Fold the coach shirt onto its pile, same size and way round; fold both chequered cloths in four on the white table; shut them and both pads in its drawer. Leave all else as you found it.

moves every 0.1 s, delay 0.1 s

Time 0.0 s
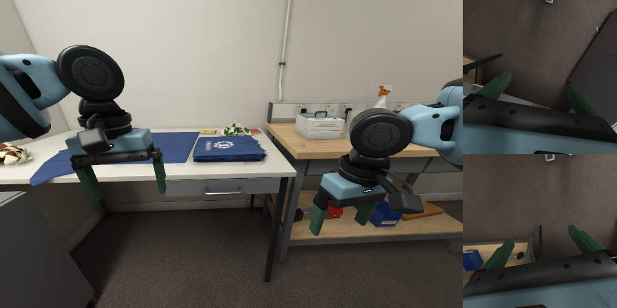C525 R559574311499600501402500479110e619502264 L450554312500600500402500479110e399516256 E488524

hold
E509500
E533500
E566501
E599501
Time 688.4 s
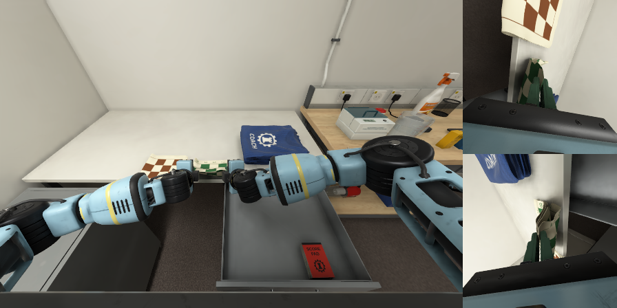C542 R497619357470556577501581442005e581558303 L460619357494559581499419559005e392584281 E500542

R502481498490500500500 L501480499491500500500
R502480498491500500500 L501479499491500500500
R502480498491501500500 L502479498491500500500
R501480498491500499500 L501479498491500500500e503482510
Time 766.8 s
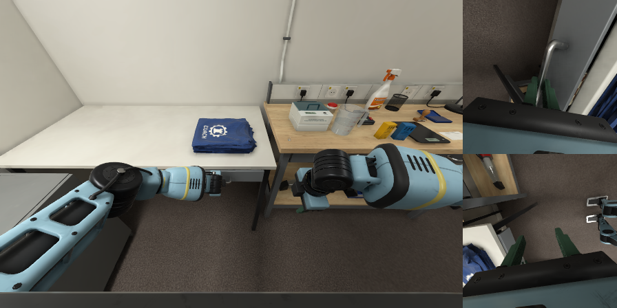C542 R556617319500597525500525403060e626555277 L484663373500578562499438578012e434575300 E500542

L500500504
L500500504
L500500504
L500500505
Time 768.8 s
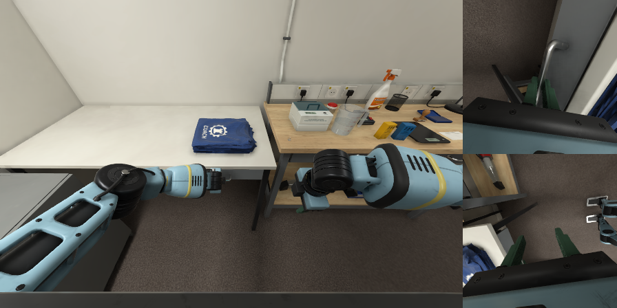C542 R556617319500597525500525403060e626555277 L484663376500578562499438578012e436576300 E500542

L500500501501501501504
L500500499500500500504
L501498497500500500500
L500495496
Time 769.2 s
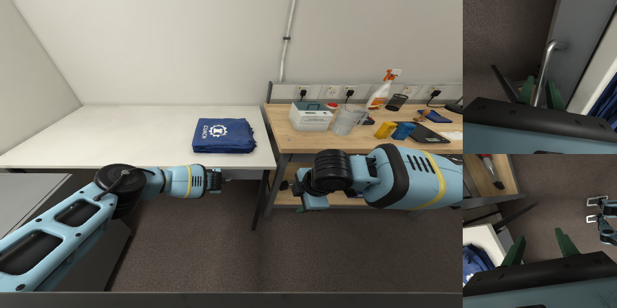C542 R556618319500597525500525403060e626555276 L484662376500578563500437578026e435575300 E500542

L500493494
L500490492
L500488491
R500500500500500500504 L499487489500500500506
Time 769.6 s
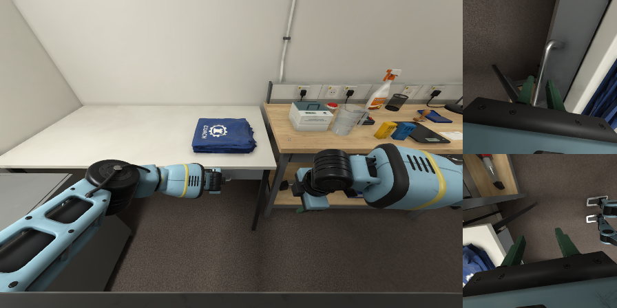C542 R556617319500597525500525403060e626555276 L484659373500578563500437578026e433573301 E500542

L496486485
R500500500500500500506 L494484482500500500509
L490485479
R500500500500500500506 L489483477500500500508e477483500
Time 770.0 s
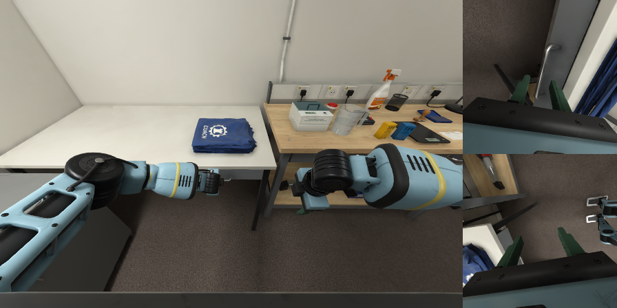C542 R556618319500597525500525403070e626555276 L481652365500577563500437577040e423567301 E500542

L488483475e477483499
R500499500500500500506 L488483476500500500508e478485497
L488483476e478486496
R500500500500500500505 L487483476499500500509e478486495
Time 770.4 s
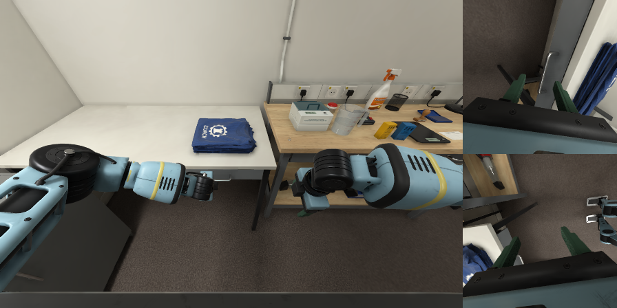C542 R556617319500597525500525403082e626555276 L476644355500577564500436577056e413560300 E500542

L484485476498500500500e477486494
R500500500500500500505 L480483476497500500509
L477484476495500500500
R500500500500500500504 L474484477494500500509
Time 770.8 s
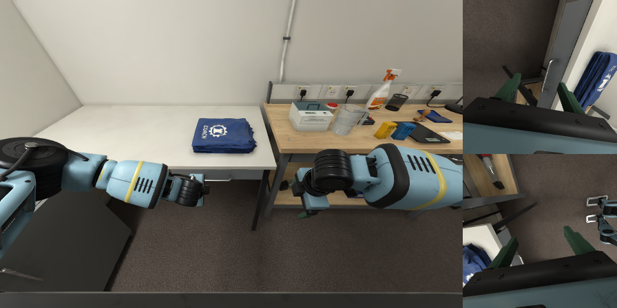C542 R556617319500597524500524403092e626555276 L467637344500580560500440580074e402554296 E500542

L474486476494500500500
R500500500500500500505 L473485476494500500509
L473485476494500500500
R500500500500500500504 L473485476494500500508e473483480
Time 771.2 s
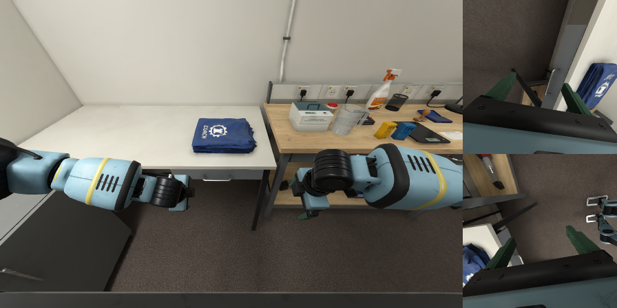C542 R556618319500597524500524403101e626555276 L457631335500584554500446584092e392549291 E500542

L474485476494500500500e475482479
R500500500500500500503 L475485478494500500507e475487477
L478487480495500501500e475496476
L481489483496500501503e478502478
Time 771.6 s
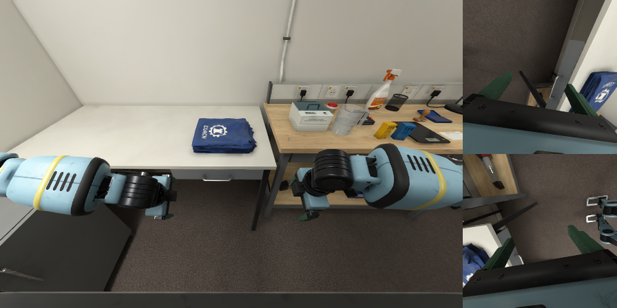C542 R556618319500597524500524403108e626555276 L446625325500588547501453588107e380542282 E500542

L486492487497500500500
L490496492
L496496497499499500500
L499499499
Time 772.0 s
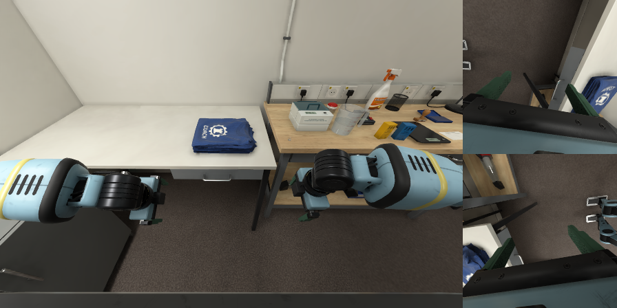C542 R556617319500597524500524403108e626555276 L441622320500590544501456590110e373542274 E500542

hold
R500500500
hold
hold
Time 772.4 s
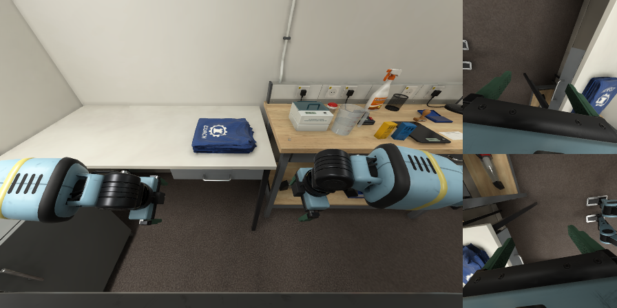C542 R556617319500597524500524403108e626555276 L441622320500590543500457590110e373542273 E500542

hold
hold
hold
hold
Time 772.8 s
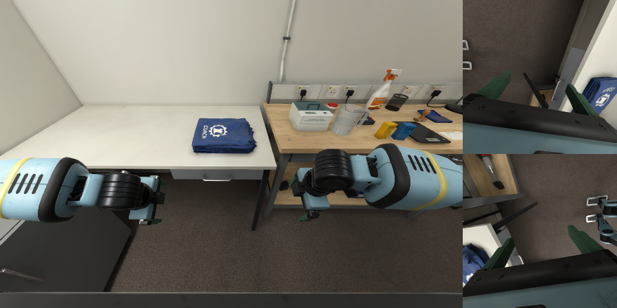C542 R556617319500597524500524403108e626555276 L441622320500590543500457590110e373542274 E500542

done
